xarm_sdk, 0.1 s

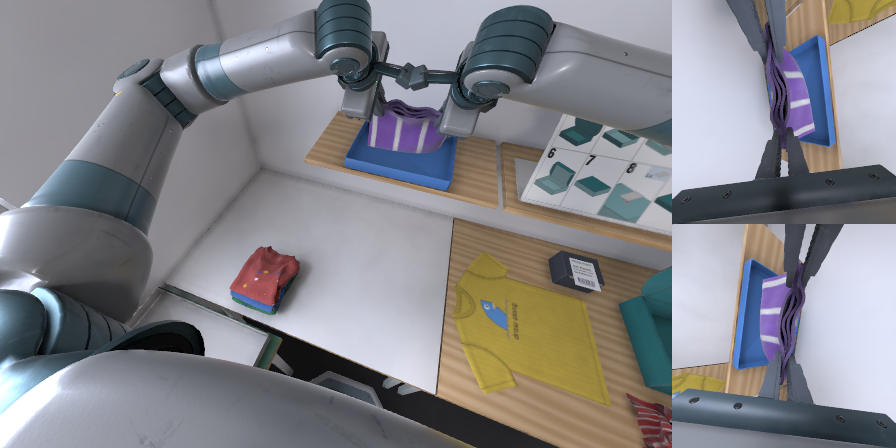R 681 -38 1377, 72 8 -69, 69 -2 72, 11. L 688 101 1376, 72 -13 -69, -69 2 -72, 10. Base. Head 18 52. Camera 129 24 1658, 58 19 -79, 31 -95 0
right.set_servo_cartesian([681.5, -37.7, 1376.6, 133.4, -4.0, 92.3])
right.set_gripper_position(70)
left.set_servo_cartesian([688.3, 100.9, 1376.0, -133.4, -4.2, -96.4])
left.set_gripper_position(66)
base.move(0.0, 0.0, 0.0)
head.move(18.1, 52.1)

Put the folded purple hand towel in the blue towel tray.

right.set_servo_cartesian([719.4, -36.9, 1372.9, 129.9, -4.0, 92.6])
right.set_gripper_position(34)
left.set_servo_cartesian([726.5, 100.9, 1372.2, -129.6, -4.1, -96.7])
left.set_gripper_position(38)
